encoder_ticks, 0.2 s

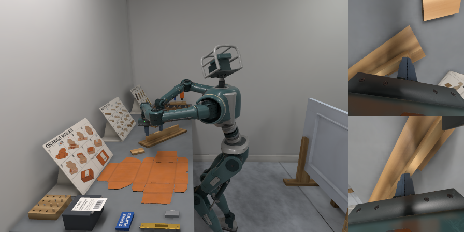R joints 104 1 -115 77 -71 71 137, 471 42 74, 1 -1 -100, 92 39 0, 0. L joints 84 35 -87 86 -95 88 -17, 522 169 75, 2 -2 -100, 92 39 1, 0. Torso joints 358. Base. Camera -249 1438 656, 38 -88 -29, -92 -39 -3
3226,2060,744,2925,1243,2851,3602,0,3007,2448,1059,3026,970,3051,1859,0,358,0,0,2048

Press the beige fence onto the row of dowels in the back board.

3207,2056,733,2915,1232,2835,3600,5,2989,2442,1050,3012,957,3033,1853,5,357,0,0,2048
